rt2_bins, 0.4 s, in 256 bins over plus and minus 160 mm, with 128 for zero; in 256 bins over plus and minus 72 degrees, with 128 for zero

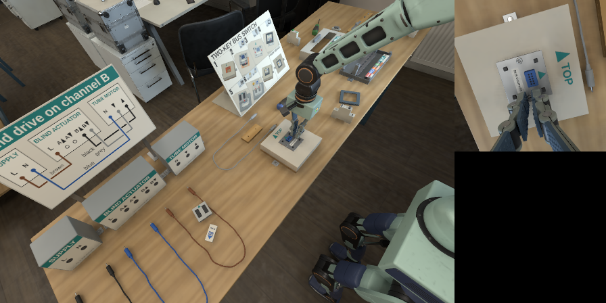R 500 -94 73, 0 0 -100, 100 0 0, 8. Base. Camera 284 413 743, 45 -34 -83, -72 -68 -12

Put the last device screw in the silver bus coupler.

0 128 128 125 128 128 128 255 128 128 128
